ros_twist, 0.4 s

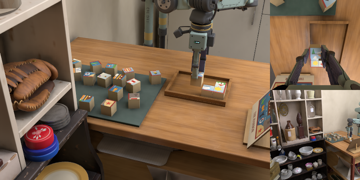R 694 221 104, 0 0 -100, -100 1 0, 37. Base. Camera 1742 383 657, -80 -30 -52, -34 94 -1

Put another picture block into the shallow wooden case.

twist: {linear: {x: -0.001, y: 0.001, z: -0.040}, angular: {x: 0.00, y: 0.00, z: 0.00}}
gripper: {position: 0.032}
cmd_vel: {linear: {x: 0.000, y: 0.000}, angular: {z: 0.000}}
